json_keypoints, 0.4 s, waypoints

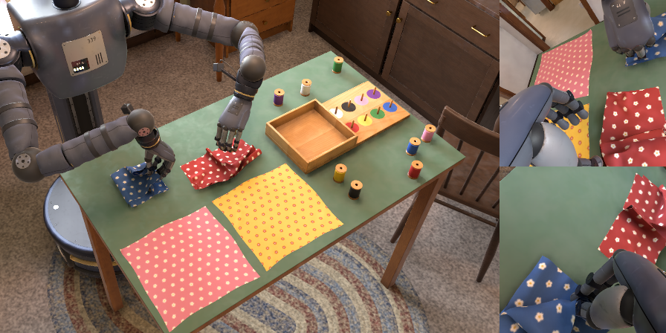R 456 8 41, 0 -40 -92, 2 92 -40, 0, tips 14 42 125, 21 52 126, 4 52 126, -13 46 122, -28 49 110. L 547 219 134, 0 0 -100, -42 91 0, 50, tips 15 -14 124, 21 -79 126, 4 -79 126, -13 -80 121, -27 -81 110. Base. Camera 1465 -447 1310, -51 42 -75, 59 80 4
{"right": {"points": [456.9, 56.0, 150.9, 456.2, -1.1, 44.9, 456.6, 17.3, 36.9], "thumb": [13.6, 41.6, 124.5], "index": [21.0, 52.0, 126.1], "middle": [3.7, 51.9, 126.0], "ring": [-12.9, 46.5, 121.9], "little": [-27.5, 49.2, 109.5]}, "left": {"points": [547.5, 219.1, 253.6, 532.7, 251.1, 133.7, 561.8, 187.6, 133.5], "thumb": [14.7, -14.3, 124.2], "index": [20.9, -79.3, 125.6], "middle": [4.0, -79.1, 125.6], "ring": [-12.8, -79.8, 121.3], "little": [-27.4, -81.5, 109.6]}, "base": [0.0, 0.0, 0.000]}

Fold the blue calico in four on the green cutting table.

{"right": {"points": [456.9, 61.3, 141.2, 456.4, 3.9, 35.3, 456.9, 22.2, 27.3], "thumb": [19.4, 74.4, 108.5], "index": [19.2, 31.3, 116.9], "middle": [4.8, 42.1, 121.2], "ring": [-12.9, 47.2, 121.8], "little": [-27.5, 50.0, 109.5]}, "left": {"points": [542.4, 221.2, 253.0, 527.5, 253.0, 133.2, 556.5, 190.0, 132.9], "thumb": [14.9, -15.0, 124.2], "index": [20.9, -78.5, 125.6], "middle": [4.0, -78.8, 125.6], "ring": [-12.7, -80.1, 121.4], "little": [-27.4, -81.6, 109.6]}, "base": [0.1, 0.0, 0.000]}
